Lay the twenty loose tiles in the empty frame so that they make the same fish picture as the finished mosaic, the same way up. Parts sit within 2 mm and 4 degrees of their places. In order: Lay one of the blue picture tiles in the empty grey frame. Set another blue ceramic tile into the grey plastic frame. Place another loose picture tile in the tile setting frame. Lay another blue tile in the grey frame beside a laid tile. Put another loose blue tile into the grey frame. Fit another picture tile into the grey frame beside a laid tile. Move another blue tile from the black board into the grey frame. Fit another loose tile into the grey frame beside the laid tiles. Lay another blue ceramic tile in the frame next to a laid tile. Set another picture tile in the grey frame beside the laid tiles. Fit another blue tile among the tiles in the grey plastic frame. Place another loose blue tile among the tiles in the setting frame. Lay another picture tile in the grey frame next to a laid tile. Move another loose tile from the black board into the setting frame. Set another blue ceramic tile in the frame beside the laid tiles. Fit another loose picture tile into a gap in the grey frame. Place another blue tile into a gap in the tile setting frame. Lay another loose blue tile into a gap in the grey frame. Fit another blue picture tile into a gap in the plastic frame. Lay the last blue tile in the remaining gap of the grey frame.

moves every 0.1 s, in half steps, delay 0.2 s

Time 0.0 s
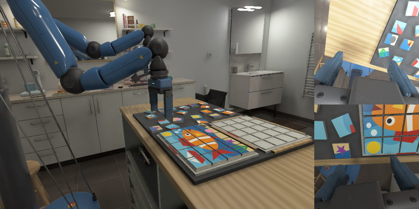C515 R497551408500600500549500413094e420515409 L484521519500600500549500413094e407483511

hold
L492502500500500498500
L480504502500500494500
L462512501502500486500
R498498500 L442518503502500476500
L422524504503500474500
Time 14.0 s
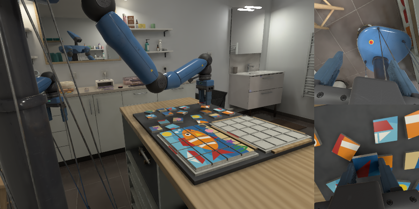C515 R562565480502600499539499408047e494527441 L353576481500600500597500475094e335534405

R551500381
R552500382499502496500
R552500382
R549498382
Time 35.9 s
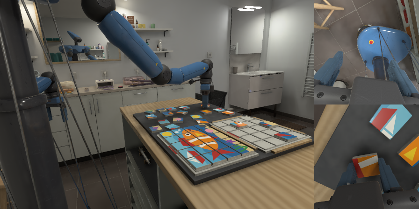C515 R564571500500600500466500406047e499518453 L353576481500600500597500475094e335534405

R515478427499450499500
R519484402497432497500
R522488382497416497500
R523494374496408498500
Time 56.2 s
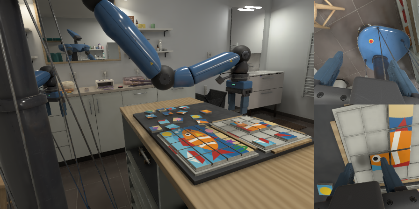C515 R574560435500600500538500407056e498521424 L353569481500600500597500475094e334527405

R421508594
R421506594503498497500
R419506593503498497500
R419506593503498497500
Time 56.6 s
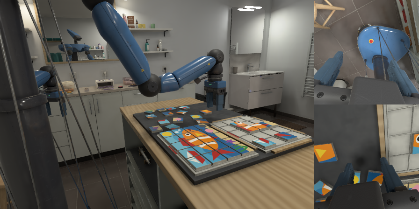C515 R557562455502600500539500408056e484527429 L353569481500600500597500475094e334527405

R422506593
R422508593503498500500
R421508594
R421506594501498501500
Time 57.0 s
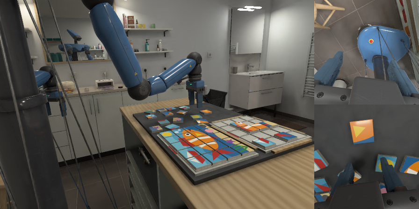C515 R539563475504600502540500409056e473530433 L353569481500600500597500475094e334527405

R422504593501498504500
R422502593500498506500
R421500594498498504500
R421500594498498504500
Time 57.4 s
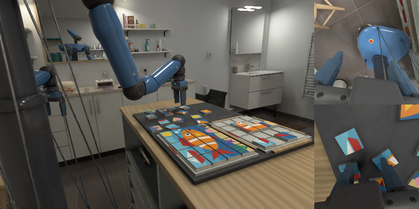C515 R521564496502600502542501409056e469530439 L353569481500600500597500475094e334527405

R421500594498498504500
R421498594
R422498593500498500500
R424500591
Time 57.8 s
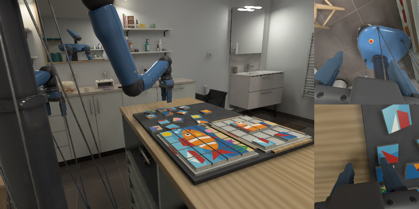C515 R503564516500600500543500410056e466528449 L353569481500600500597500475094e334527405

R427500589501498501500
R437498574501498501500
R452500557
R469512537
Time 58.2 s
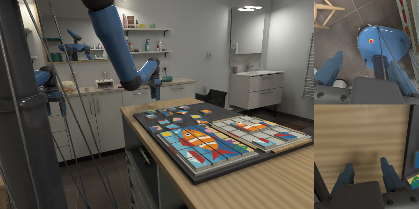C515 R487564535500600499544499410056e463523461 L353569481500600500597500475094e334526405

R482522522
R492516510
hold
hold
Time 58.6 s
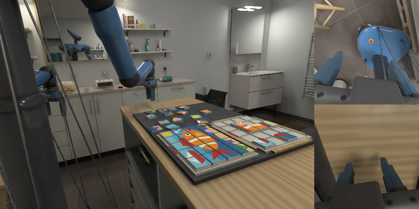C515 R482568541500600500544500410056e461521464 L353569481500600500597500475094e334526405

hold
R500500500
B498499500
B491494500
B482488500
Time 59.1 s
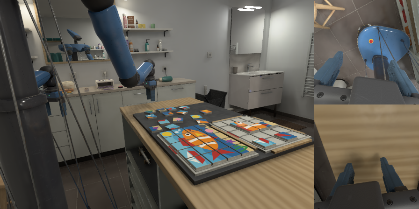C515 R482568541500600500544500410056e461521464 L353569481500600500597500475094e335526405

B473481500
B466477499
B461473499
B459472500
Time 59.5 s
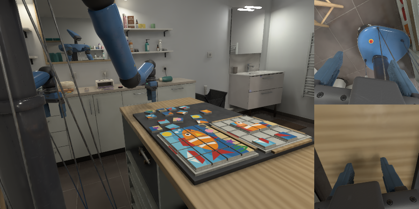C515 R485568531500600499544499410056e466521452 L356569472501600500597499475094e339527392

B459472500
B461473500
B465476500
B471480500
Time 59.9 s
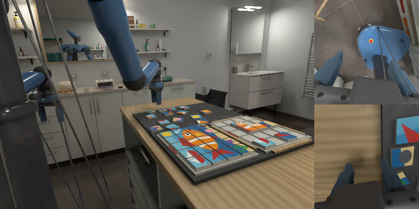C515 R493568509500600500544500410056e473521431 L365569450500600500597500475094e347526372

B479485499
B487491499
hold
hold
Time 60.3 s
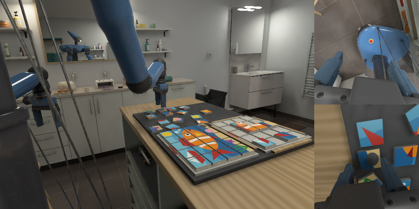C515 R499567495500600500544501410056e478521419 L370568436500600501597500475094e351526360

hold
hold
hold
hold
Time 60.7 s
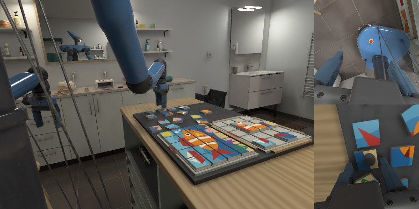C515 R498568496500600500544500410056e478521420 L369569437500600500597499475094e351527360

hold
hold
hold
hold
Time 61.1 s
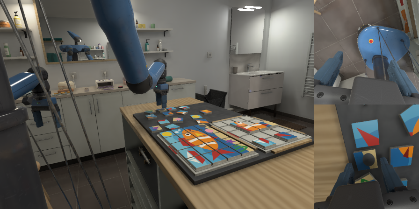C515 R499568495500600500544500410056e478521419 L370569436500600500597500475094e351526360

R501512501
R501524501500502500500
R501524501
R500518500
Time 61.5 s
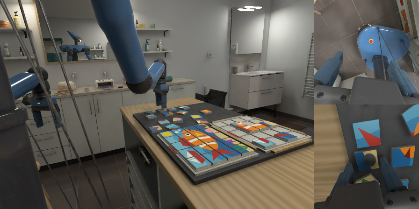C515 R499570496500600500544500410056e478521419 L370569436500600500597500475094e351527360

R500512500
R500508500500500500480
hold
R500500500
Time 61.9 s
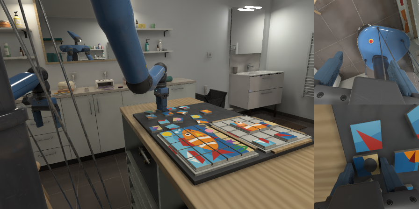C515 R499573496500600500543500410056e478521419 L370569436500600500597500475094e351526360

hold
hold
hold
R500498500
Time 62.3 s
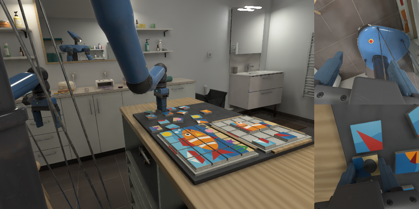C515 R499574496500600500543500410047e478521419 L370569436500600500597500475094e351526360

R500490500
R501478499
R510472493500496500500
R522474488500490500500
R539476478501482499500
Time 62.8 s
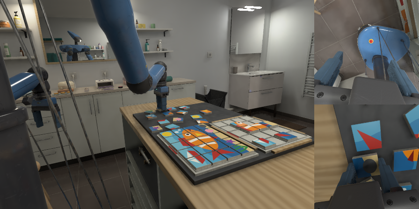C515 R500570495500600500544500410047e478521419 L370569436500600500597500475094e351527360

R557480467501474499500
R580486454501466499500
R596488447501458499500
R603492443501456499500
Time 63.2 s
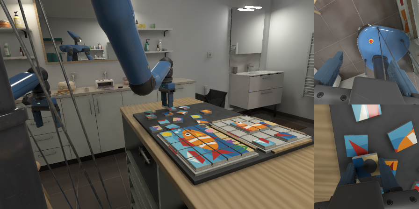C515 R512566489500600501561501421047e482522415 L370569436500600500597500475094e351527360

R604496442503454497500
R601498442502454496500
R601498442502454496500
R603498443502454496500
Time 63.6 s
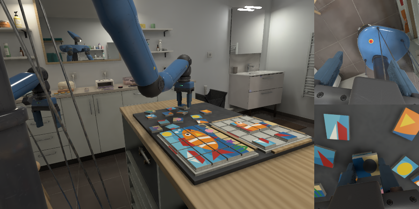C515 R535565476501600504584501446047e491523410 L370569436500600500597500475094e351527360

R603500443502454496500
R603500443502454496500
R603500443502454496500
R603500443500454494500
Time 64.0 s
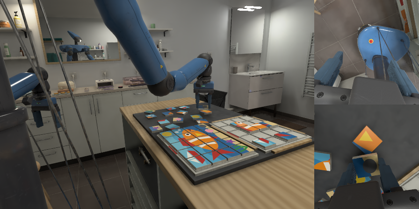C515 R558565464501600506598500478047e501521406 L370569436500600500597500475094e351526360

R601498442502454493500
R599498445502456493500
R597500446500458494500
R581502455500464494500
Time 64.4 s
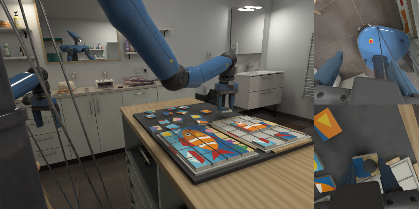C515 R581565451503600508599496512047e513515403 L370569436500600500597500475094e351526360

R562506464502472496500
R542508478500480497500
R523506487500488497500
R509504495
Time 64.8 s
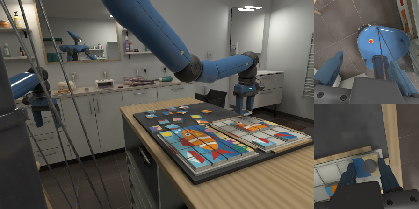C515 R596566443503600509594494534047e523508401 L370569436500600500597500475094e351526360

hold
hold
hold
R499508499
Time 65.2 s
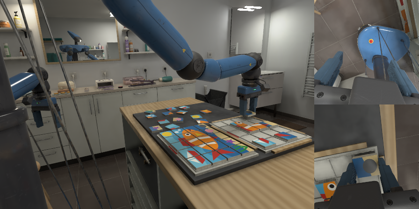C515 R597567443504600509593493536047e523507401 L370569436500600500597500475094e351526360

R497516497
R497518497
R499514499
R499506496
